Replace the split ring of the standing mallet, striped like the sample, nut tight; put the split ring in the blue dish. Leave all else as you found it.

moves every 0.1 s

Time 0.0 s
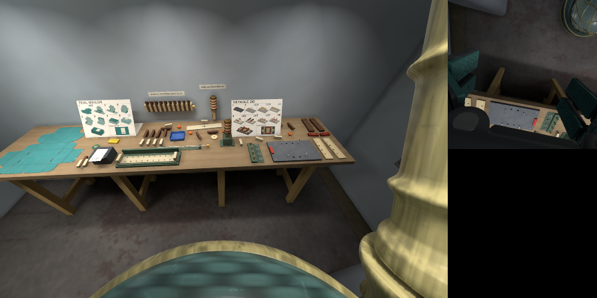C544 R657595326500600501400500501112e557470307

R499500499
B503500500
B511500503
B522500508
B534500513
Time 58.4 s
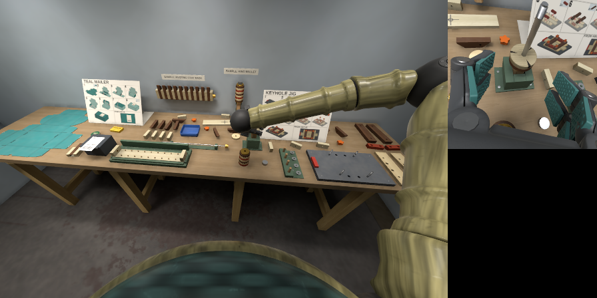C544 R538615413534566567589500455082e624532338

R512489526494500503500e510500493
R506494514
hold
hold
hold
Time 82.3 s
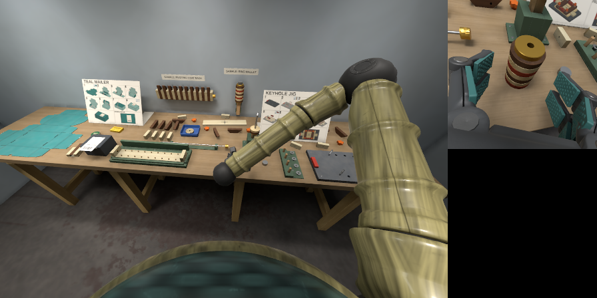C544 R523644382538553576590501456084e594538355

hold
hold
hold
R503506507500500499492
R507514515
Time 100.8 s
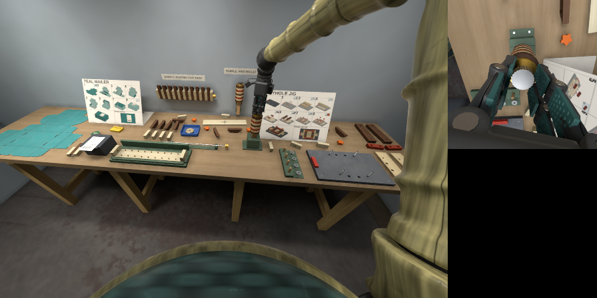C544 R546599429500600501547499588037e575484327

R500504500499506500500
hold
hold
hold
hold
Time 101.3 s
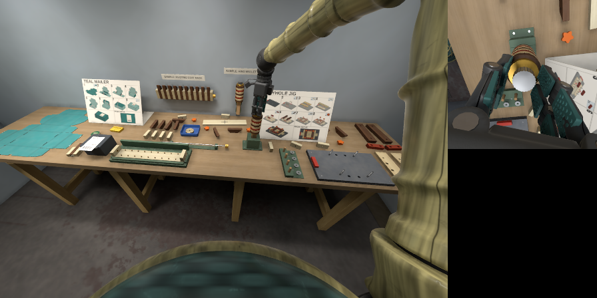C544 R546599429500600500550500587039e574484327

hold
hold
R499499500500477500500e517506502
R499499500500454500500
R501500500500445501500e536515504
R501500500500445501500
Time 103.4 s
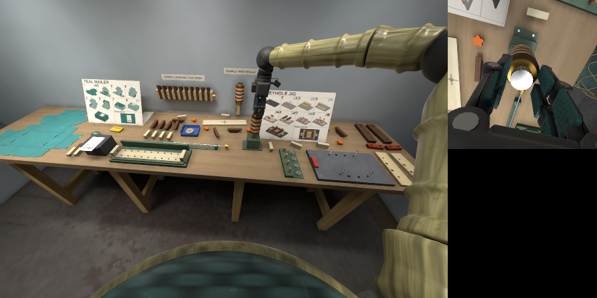C544 R546599429500600500489500401039e617518335

R500500500500448500500e509515502
R499499500500447500500
R499500500500448500500e507515503
R499500499500448501500
R500500500500448501500e507514502
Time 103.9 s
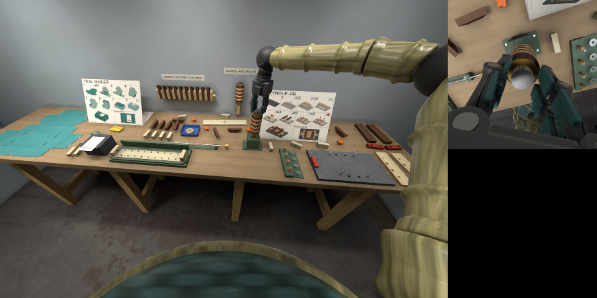C544 R546599429500600500583500444039e621525336

R500499500500447500500
R499499500501447500500e505512503
R499500499500457500500
R500501499500479500500
hold
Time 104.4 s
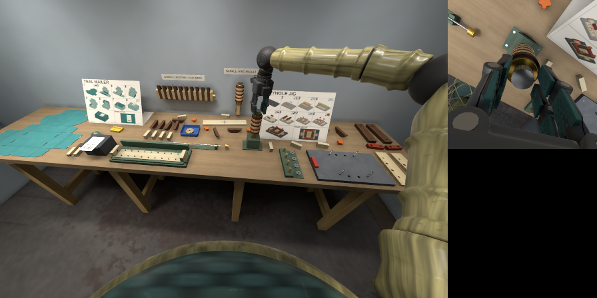C544 R546599428500600500598500519039e623530337

R499499500
R499499500500500500461
hold
hold
hold
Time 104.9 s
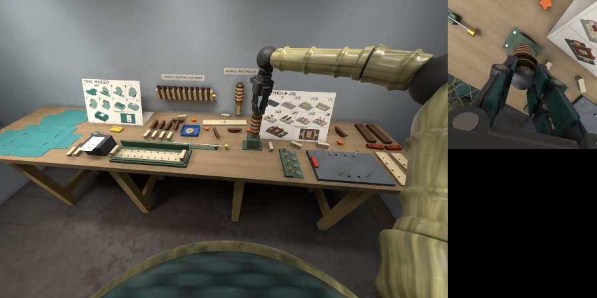C544 R546599429500600500598500520026e623530337

hold
hold
R500500500500522500500e499497499
R500500500500543500500
R499500499500551500500e495489498
R499500499500551499500
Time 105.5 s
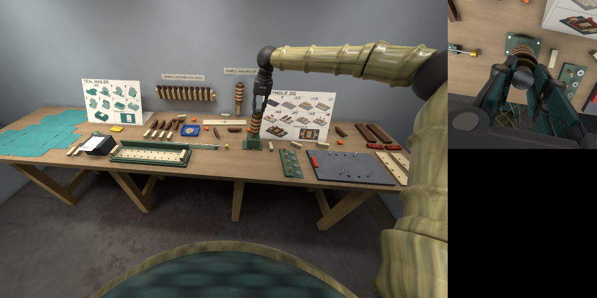C544 R546599429500600500595500469026e622527336

R500500500500551499500e494488498
R500500500499551500500
R500500500499551500500e493488498
R500500499500553499500
R499501499500554499500e491486498
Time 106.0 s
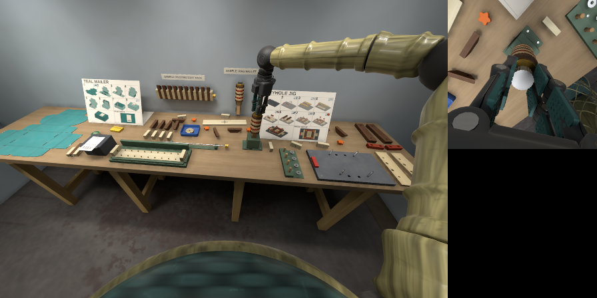C544 R546599429500600500537501407026e619519335

R499501499499554500500
R500501500499554500500e490485498
R500501500499553500500
R499501499499554500500e487484497
R499501499499554500500
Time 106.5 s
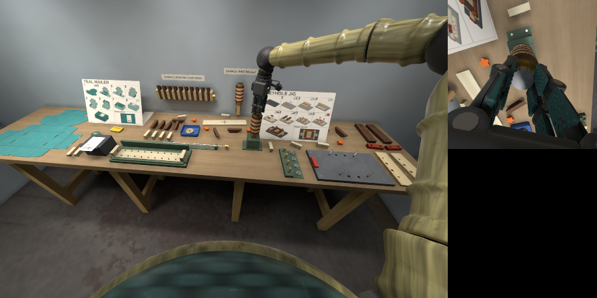C544 R546599429500600501432501426026e613511333

R500501499499554500500e486484497
R499501500499554500500
R499501500499554500500e483484497
R499501499499553500500
R500502499499553500500e481483497
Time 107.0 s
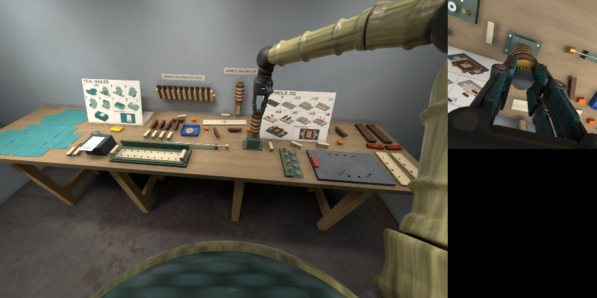C544 R546598429500600500402500519026e604501331

R500502499499554500500
R499502499499554499500e476483497
R499502500499554499500
R500502499499554499500e472483496
R500502499499553499500
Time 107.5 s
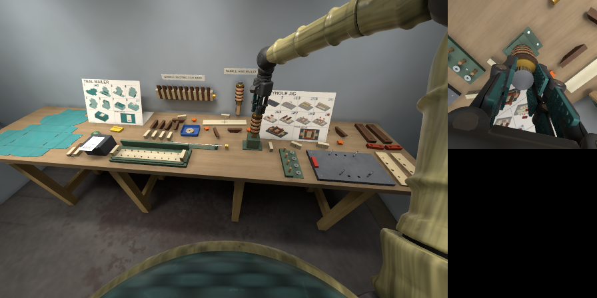C544 R546599429499600501465499594026e591491329

R500503499499553499500e468485497
R499503499499554499500
R500503499499543499500
R500503499499529499513e482495499
R500503499499515500500
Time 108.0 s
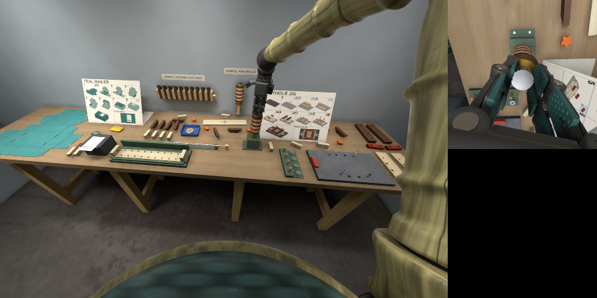C544 R547598429500600501546499589027e577484327

R500502499499505500500
hold
R498499500
hold
hold
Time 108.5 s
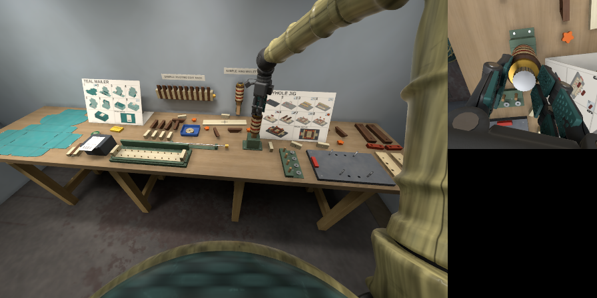C544 R546599429500600500550500587039e576485327

hold
hold
R499499500500477500500
R500499500500454500500
R501500500500445501500e535515504
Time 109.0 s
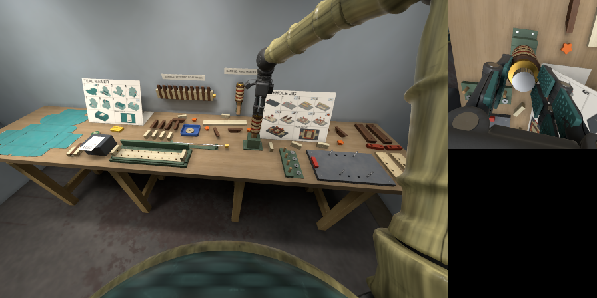C544 R546599429500600500528500596039e581487328

R500500500500445501500
R500500500500445500500e533518505
R499499500500445500500
R499499500500446501500e528519505
R500500500500445501500
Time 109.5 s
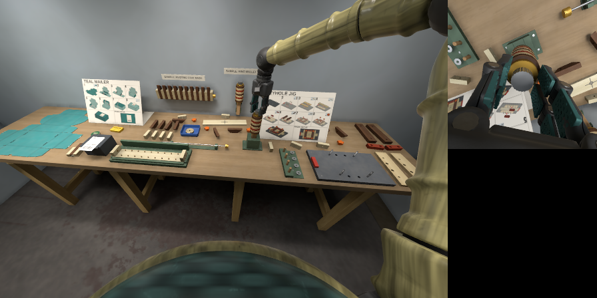C544 R546599429500600500424500565039e598497330

R500500499500445500500e524520504
R499500500500445500500
R499500500500445500500e520520504
R500499500500445501500
R500500499500445501500e517519504
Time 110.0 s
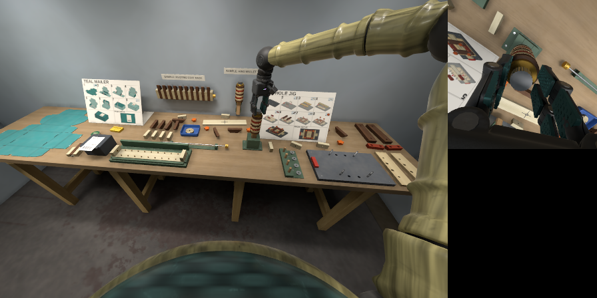C544 R546599429500600500406500467039e610507332

R500500500500445500500
R499500500500446500500e513518504
R499499500500447500500
R500500500500448500500e512517503
R500500500500448500500
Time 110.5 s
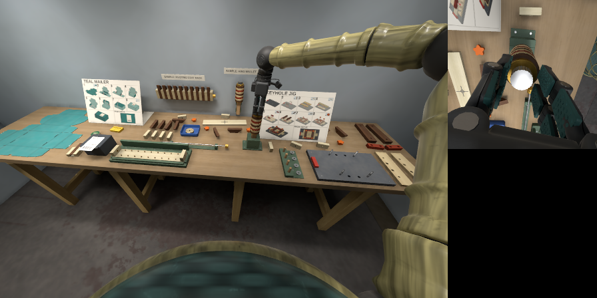C544 R546599429500600500469500405039e616516334

R499500500500447500500e510516503
R499500500500447500500
R500500500500448501500e508514502
R500500499500448501500
R500500499500448500500e507514502
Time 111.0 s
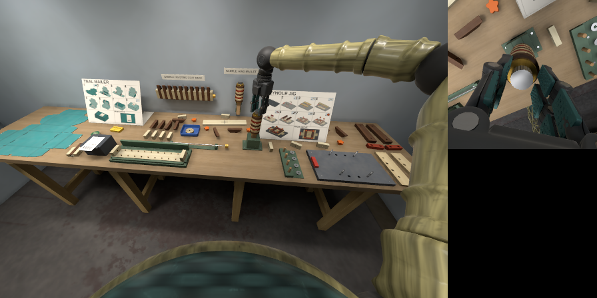C544 R546599429500600500570500429039e621524336

R499499500500448500500
R499500500500447500500e506514503
R499499500501447500500
R500501499500458500500
R500500500500478500500
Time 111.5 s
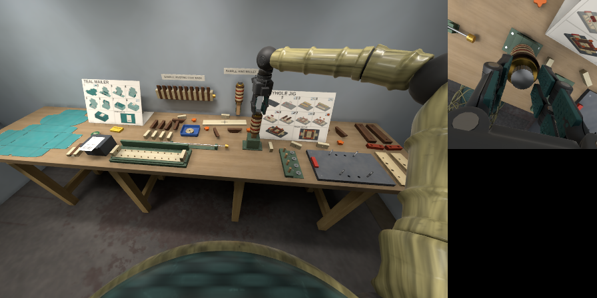C544 R546599429500600500599500514039e623530337

hold
hold
R499499499500500500461
Re501504501
hold
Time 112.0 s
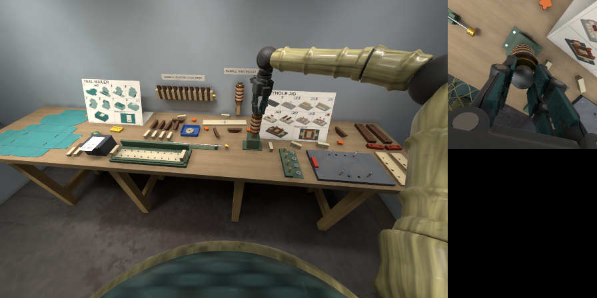C544 R546599428500600500598500520026e624531337

R500500500
hold
hold
R499500500500522500500
R499500500500545500500e496490498
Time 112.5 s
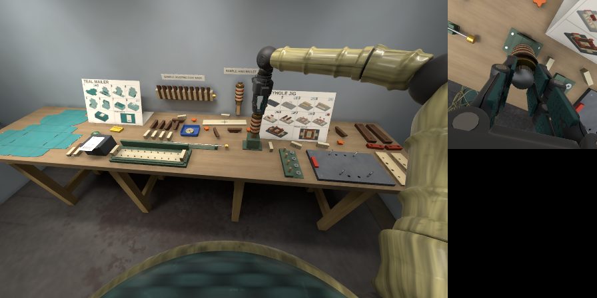C544 R546599429500600500600500507026e623530337

R499500500500552500500
R500500500500552500500e495488498
R500500499500552500500
R500500499500552500500e494488498
R499500499499553500500
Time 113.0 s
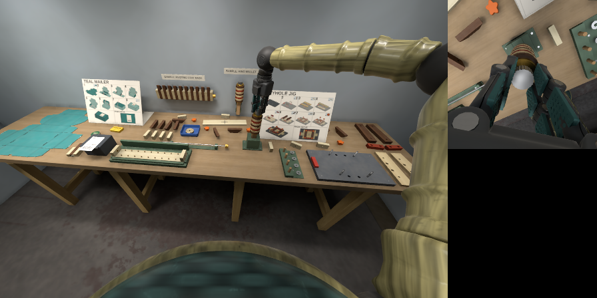C544 R546599429500600500552501415026e621523336

R500501500499553500500e492487498
R500501500499553500500
R500501500500552499500e491486498
R500501499500552499500
R500501500499553500500e490486497
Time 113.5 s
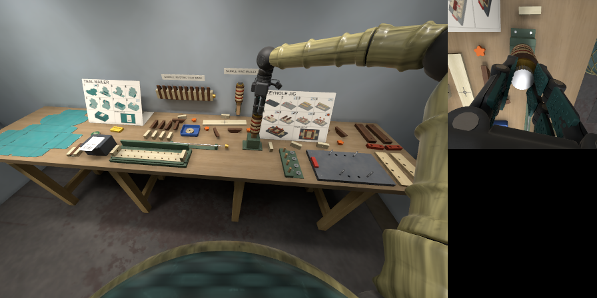C544 R546599429500600501457500410026e616515334

R499501500499553500500
R499501500499554500500e487484497
R500501499500555500500
R500501499500555500500e485483497
R500501500499555499500
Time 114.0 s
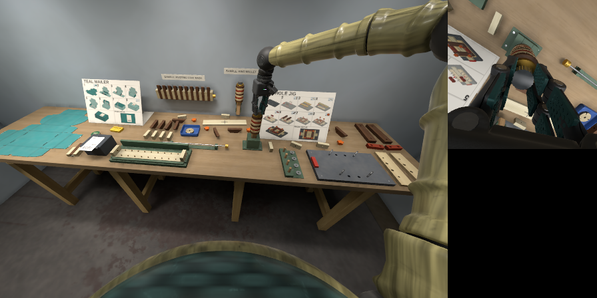C544 R547599429500600501400500491026e609506332

R499502500499555499500e481483497
R499502500500555499500
R500502499500555499500e478481496
R500502500500555500500
R500502500499555500500e474482496
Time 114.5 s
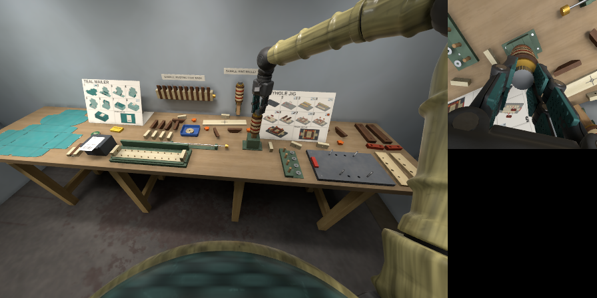C544 R546599429499600500442499581026e598496330

R499502499499555499500
R499502499499555499500e469483496
R499503499499556499500
R500503499499555499500e466486497
R500503500499545499513
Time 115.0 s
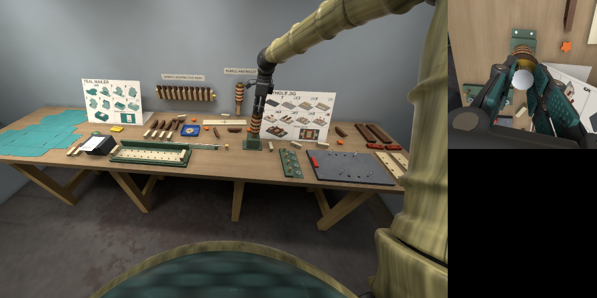C544 R547599429499600501532499595026e581486327

R499503500499522499500
R499502500499506499500
hold
hold
hold
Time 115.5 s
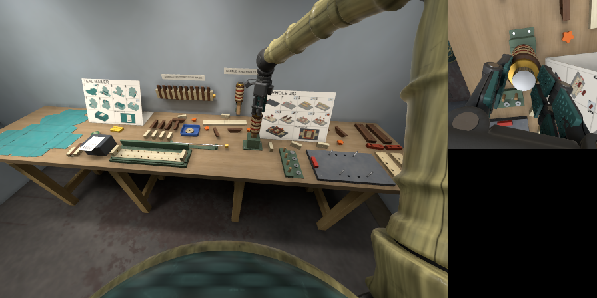C544 R546599429500600500550500586039e576485327

hold
hold
R500500499500476500500e518506502
R500499499500453501500
R501499500500446501500e535516504
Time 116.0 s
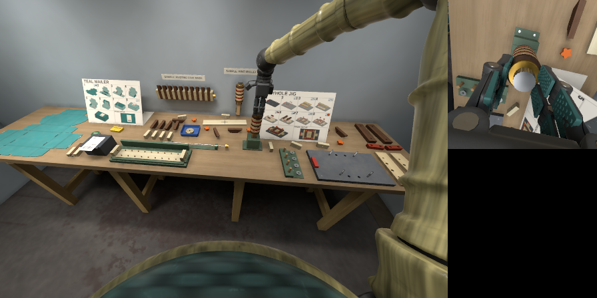C544 R546599428500600500507500600039e583488328

R500500501500445500500
R499500500500445500500e531518505
R498499500500445501500
R500500499500445501500e527520505
R500500500500445501500
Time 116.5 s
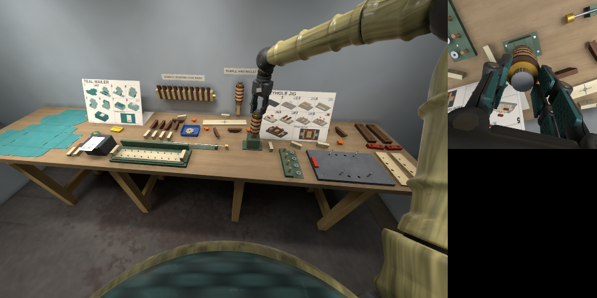C544 R546599429500600500424500565039e599497330

R500500500500446500500e523520505
R499499500500445500500
R499500500500445500500e519520504
R499500500500445501500
R500500500500445501500e517519503
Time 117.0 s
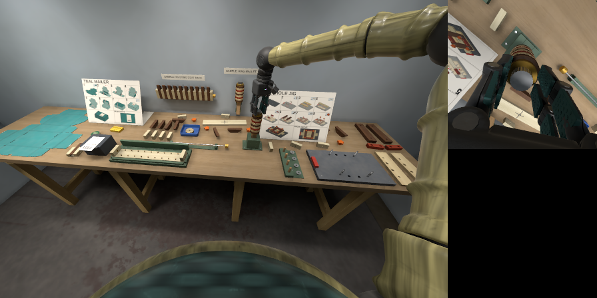C544 R546599429500600500410500457039e610508333

R500499500500445500500
R500499499500446500500e513517504
R499500499500448500500
R499501500501448500500e511517503
R499500500500447500500
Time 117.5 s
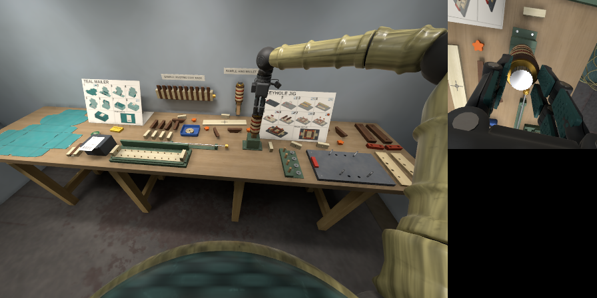C544 R546599429500600500488500401039e617517335

R499499500500448500500e509516503
R499499500500448500500
R500500500500448500500e508514503
R500500500500448500500
R500500500500447500500e507514502
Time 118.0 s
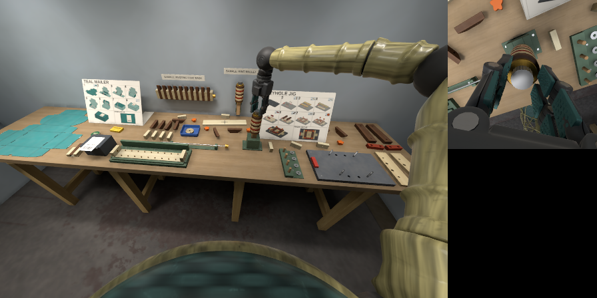C544 R546600429500600500577500436039e621525336

R499500499500448500500
R500500500500448500500e506513502
R499500500500447500500
R499500500500458500500
R499499500500479500500
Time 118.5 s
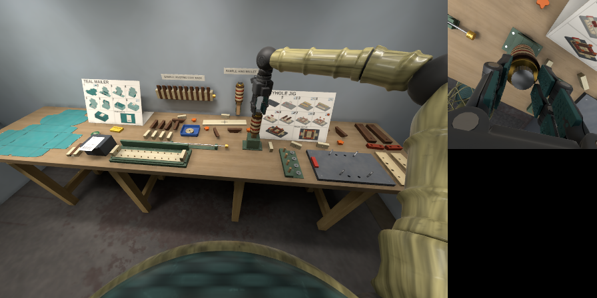C544 R546600429500600500599500514039e623531337

R500499499500494500500
R500500499
R500500500500500500461
Re501504501
hold
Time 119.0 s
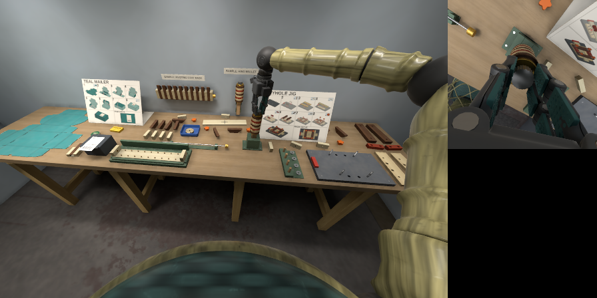C544 R546599429500600500598500520026e624531337

hold
hold
hold
R499500500500522500500
R499500500500545500500e496490498
R499500499500552500500
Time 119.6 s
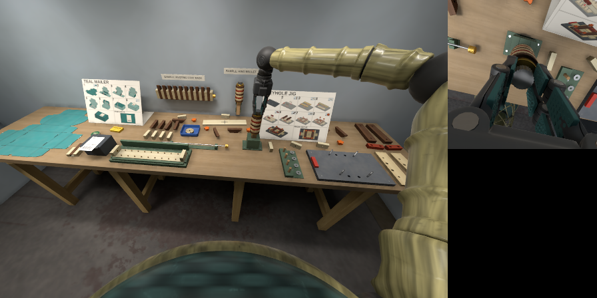C544 R546599429500600500597500477026e623529337

R499500499500552500500e496490498
R500501500500553500500
R500501500500553500500
R499501500500553500500e494488498
R499501500500552500500
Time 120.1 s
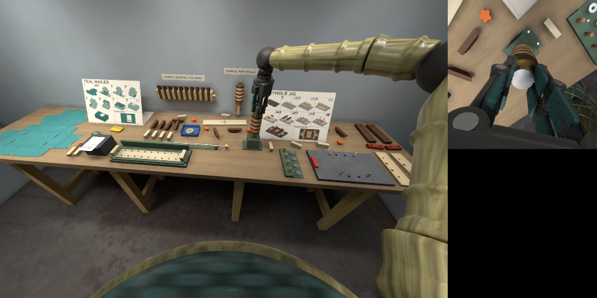C544 R546600429500600501534500406026e620523336

R500501500500552500500e493487497
R500501499500553500500
R500501499500553500500e491486497
R500501500499552500500
R500501500499553500500e489485498
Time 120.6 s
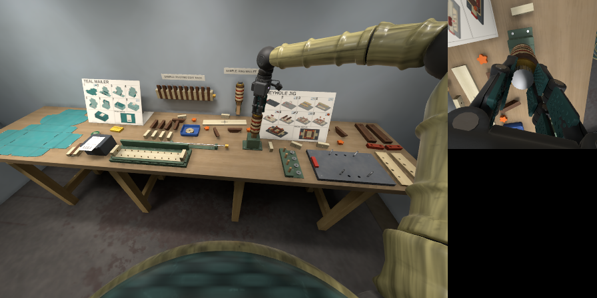C544 R546599429500600500440500420026e615514334

R499501500499554500500
R499501499499555500500e486483497
R499502499499555500500e485484497
R500502500499555500500e484483497
R500502500499556499500e482483497
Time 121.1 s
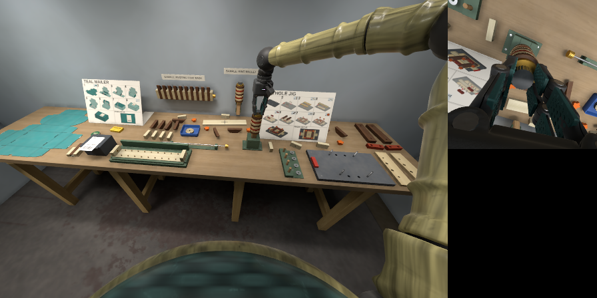C544 R546600429499600500401499512026e608505332

R500502499500556499500
R500502499500555499500e477481496
R500502500499555499500
R499502500499555499500e473481497
R499502499499555498500
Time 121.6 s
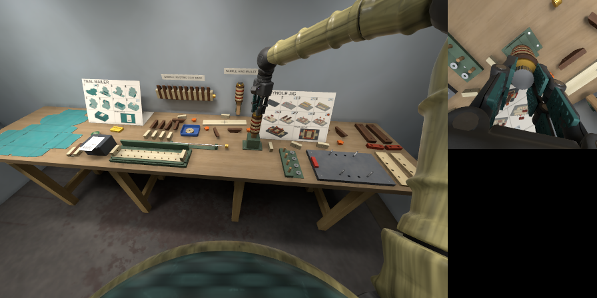C544 R546599429499600501460499592026e596495330

R500503499499555499500e469482497
R500503499499555499500e469485497
R500503499499555499500
R499503500499544499513e470490498
R499503499499523499500
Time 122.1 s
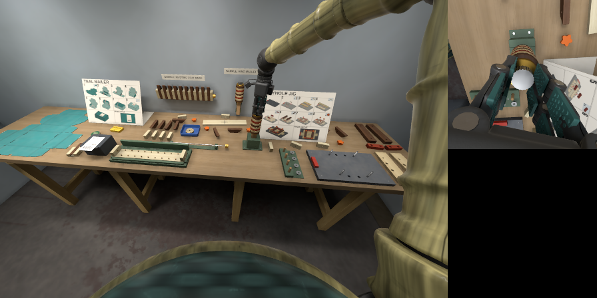C544 R547599429500600501548500588033e580486327

hold
hold
R499499500
hold
hold
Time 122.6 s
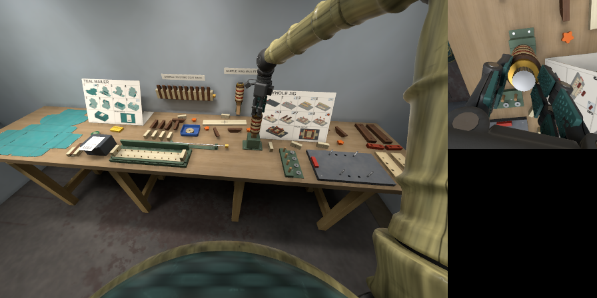C544 R546600429500600500550500587039e579486327

hold
hold
R499499499500477500500
R499499500500454500500e529512504
R501500500500446500500
